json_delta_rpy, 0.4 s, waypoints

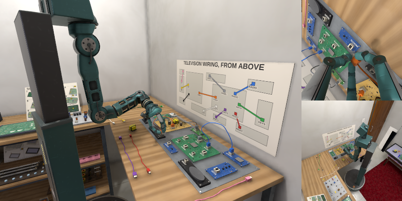R 365 -232 885, 7 -52 -85, 28 83 -49, 12, tips 0 -8 153, 15 9 151, -16 9 151. Base. Camera -214 -776 1294, 65 70 -28, 72 -69 -5

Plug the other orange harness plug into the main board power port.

{"arm": {"position": {"x": 25.4, "y": -33.5, "z": -1.7}, "rotation": {"roll": 29.5, "pitch": -6.7, "yaw": -2.7}, "grip": 0.10, "thumb": {"thumb_x": 0.0, "thumb_y": -0.5, "thumb_z": 0.5}, "index": {"index_x": -31.9, "index_y": -19.0, "index_z": -26.0}, "middle": {"middle_x": 33.6, "middle_y": -18.8, "middle_z": -26.8}}}
